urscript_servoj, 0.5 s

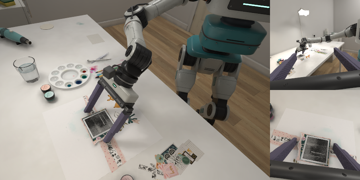R joints 59 49 -53 71 -143 76 60, 645 -509 20, 43 -40 -81, -67 -74 0, 125. L joints 40 28 -7 98 118 -86 136, 449 85 289, -8 -99 -7, -100 8 5, 128. Torso joints 249. Camera 934 -362 497, -70 -8 -71, -18 98 7
servoj([1.0241, 0.8576, -0.9220, 1.2469, -2.5021, 1.3227, 1.0409]) # right
rq_move(6) # right
servoj([0.7020, 0.4928, -0.1304, 1.7028, 2.0550, -1.5009, 2.3762]) # left
rq_move(0) # left
set_torso([0.249])

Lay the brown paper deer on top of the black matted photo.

servoj([1.0373, 0.8719, -0.9141, 1.2778, -2.4900, 1.3537, 1.0399]) # right
rq_move(40) # right
